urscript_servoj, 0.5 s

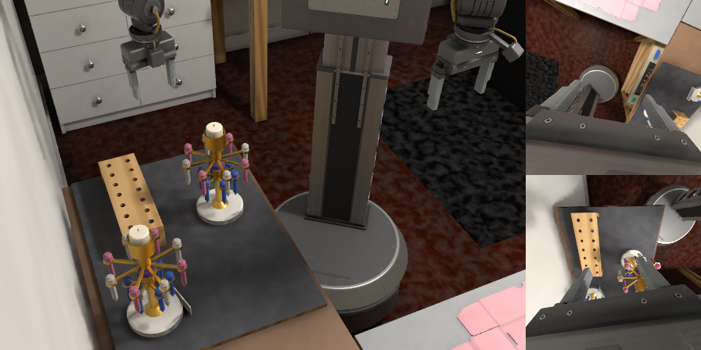R joints 126 62 -126 127 -78 11 101, 400 -412 339, 0 0 -100, -76 65 0, 80. L joints 139 34 -125 128 -62 29 -139, 419 249 443, 0 0 -100, 67 -74 0, 110. Torso joints 816. Base. Camera 1465 125 1116, -72 -19 -67, -25 97 0
servoj([2.2043, 1.0874, -2.1976, 2.2121, -1.3591, 0.1943, 1.7613]) # right
rq_move(70) # right
servoj([2.4341, 0.5927, -2.1874, 2.2304, -1.0845, 0.5016, -2.4329]) # left
rq_move(0) # left
set_torso([0.816])
set_base([0.000, 0.000, 0.0000])

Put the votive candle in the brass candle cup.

halt
